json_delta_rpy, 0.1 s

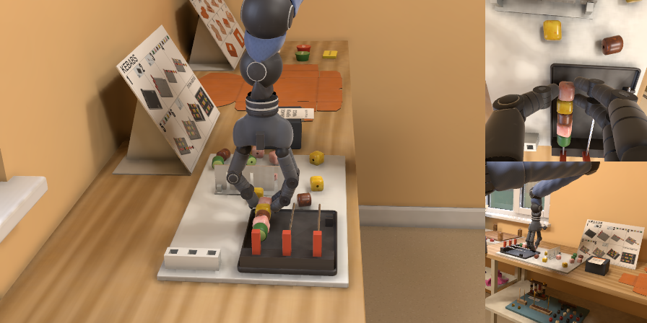R 623 135 66, 0 1 -100, -95 -30 0, 21, tips 0 -22 176, 15 21 178, -15 22 178. Base. Camera 147 1182 651, 41 -82 -40, -90 -43 -4

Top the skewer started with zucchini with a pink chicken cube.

{"arm": {"position": {"x": -0.8, "y": 1.8, "z": -0.3}, "grip": 0.04}}
